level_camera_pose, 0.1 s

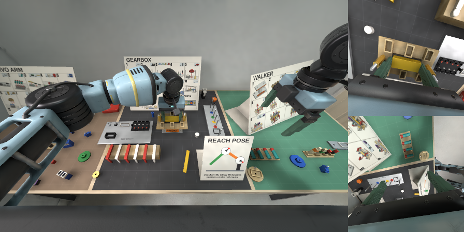R 330 286 244, 0 100 1, 1 1 -100, 110. L -10 443 370, 0 100 0, -100 0 -2, 69. Base. Head 0 49. Camera 1308, 0 76 66, 100 0 0
R582572311500600501501501400110 L498611343500600500400500498069 B500500500 E500500

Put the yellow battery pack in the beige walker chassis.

L498611343500600500400500498083
